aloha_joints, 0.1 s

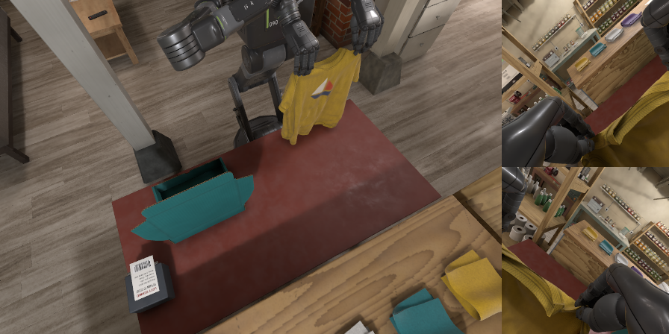R joints 107 40 -78 136 67 -97 88, 371 -90 390, 20 2 -98, 98 10 20, 0, tips 14 40 125, 22 49 125, 3 50 125, -13 47 121, -28 49 109. L joints 104 42 -74 137 67 -96 84, 371 96 391, 19 -3 -98, -97 14 -19, 0, tips 14 -41 125, 21 -52 126, 4 -50 125, -13 -47 122, -28 -49 109. Torso joints 359. Base. Camera 874 -498 932, -45 17 -88, 44 90 -5
[1.816, 0.731, -1.294, 2.389, 1.172, -1.680, 1.459, 0.00, 0.014, -0.041, 0.125, 0.021, -0.052, 0.126, 0.004, -0.050, 0.125, -0.013, -0.047, 0.122, -0.028, -0.049, 0.109, 1.869, 0.696, -1.353, 2.382, 1.172, -1.689, 1.529, 0.00, 0.014, 0.040, 0.125, 0.022, 0.049, 0.125, 0.003, 0.050, 0.125, -0.013, 0.047, 0.121, -0.028, 0.049, 0.109, 0.359, 0.000, 0.000, 0.000]

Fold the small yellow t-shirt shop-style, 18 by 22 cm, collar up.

[1.741, 0.742, -1.348, 2.353, 1.072, -1.624, 1.421, 0.00, 0.020, -0.077, 0.105, 0.019, -0.031, 0.116, 0.005, -0.042, 0.120, -0.013, -0.048, 0.122, -0.028, -0.050, 0.109, 1.792, 0.706, -1.405, 2.337, 1.083, -1.630, 1.489, 0.00, 0.020, 0.076, 0.106, 0.018, 0.029, 0.115, 0.005, 0.039, 0.120, -0.013, 0.047, 0.122, -0.027, 0.050, 0.109, 0.359, 0.000, 0.000, 0.000]
